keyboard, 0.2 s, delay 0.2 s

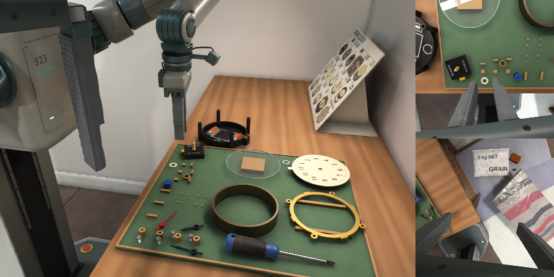R -157 159 214, 0 100 0, -74 0 -68, 128. L -71 390 752, 0 100 1, -7 1 -100, 28. Base. Camera 508, 0 48 88, 100 0 0

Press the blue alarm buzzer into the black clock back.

L> a8 f26 s18 e9
